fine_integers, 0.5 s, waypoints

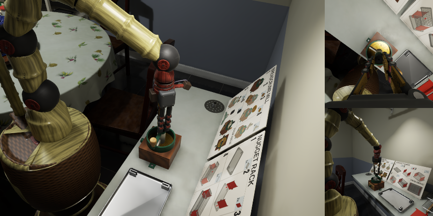R 301 -376 1025, 0 0 -100, -43 -90 0, 25. Base. Camera -180 -825 1682, 55 51 -66, 71 -70 5
30114,-37585,102527,-30628,6944,-68,2522,0,0,0

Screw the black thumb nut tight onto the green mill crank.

30141,-37627,102500,-30685,6871,-67,4545,-29,22,0
